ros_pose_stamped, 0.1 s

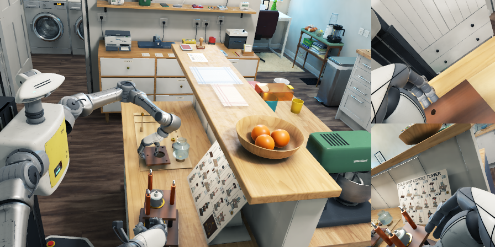R 525 -360 1090, -29 82 -50, 94 33 0, 19, tips 16 33 134, 25 69 135, 6 68 135, -11 69 131. L 462 339 849, 0 0 -100, 97 24 0, 45, tips 13 -19 134, 25 -80 135, 6 -81 135, -11 -81 131. Base. Camera 590 -1080 1888, 3 86 -50, 100 1 8
right_pose: {position: {x: 0.5245, y: -0.3598, z: 1.0904}, orientation: {x: -0.502, y: -0.704, z: -0.290, w: 0.410}}
right_gripper: {position: 0.0192}
right_thumb: {thumb_x: 0.0157, thumb_y: 0.0331, thumb_z: 0.1341}
right_index: {index_x: 0.0248, index_y: 0.0686, index_z: 0.1355}
right_middle: {middle_x: 0.0065, middle_y: 0.0682, middle_z: 0.1349}
right_ring: {ring_x: -0.0113, ring_y: 0.0693, ring_z: 0.1314}
left_pose: {position: {x: 0.4616, y: 0.3388, z: 0.8494}, orientation: {x: 0.617, y: 0.787, z: 0.001, w: 0.000}}
left_gripper: {position: 0.0453}
left_thumb: {thumb_x: 0.0134, thumb_y: -0.0191, thumb_z: 0.1339}
left_index: {index_x: 0.0248, index_y: -0.0803, index_z: 0.1350}
left_middle: {middle_x: 0.0064, middle_y: -0.0808, middle_z: 0.1352}
left_ring: {ring_x: -0.0113, ring_y: -0.0807, ring_z: 0.1314}
base: {forward: 0.0000, left: 0.0000, turn_left: 0.000}

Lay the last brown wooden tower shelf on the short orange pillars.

right_pose: {position: {x: 0.5240, y: -0.3599, z: 1.0905}, orientation: {x: -0.502, y: -0.704, z: -0.290, w: 0.410}}
right_gripper: {position: 0.0193}
right_thumb: {thumb_x: 0.0160, thumb_y: 0.0328, thumb_z: 0.1342}
right_index: {index_x: 0.0246, index_y: 0.0685, index_z: 0.1357}
right_middle: {middle_x: 0.0065, middle_y: 0.0684, middle_z: 0.1350}
right_ring: {ring_x: -0.0113, ring_y: 0.0694, ring_z: 0.1314}
left_pose: {position: {x: 0.4704, y: 0.3086, z: 0.8915}, orientation: {x: 0.542, y: 0.840, z: 0.001, w: -0.001}}
left_gripper: {position: 0.0303}
left_thumb: {thumb_x: 0.0155, thumb_y: -0.0472, thumb_z: 0.1274}
left_index: {index_x: 0.0235, index_y: -0.0634, index_z: 0.1320}
left_middle: {middle_x: 0.0063, middle_y: -0.0709, middle_z: 0.1332}
left_ring: {ring_x: -0.0113, ring_y: -0.0757, ring_z: 0.1307}
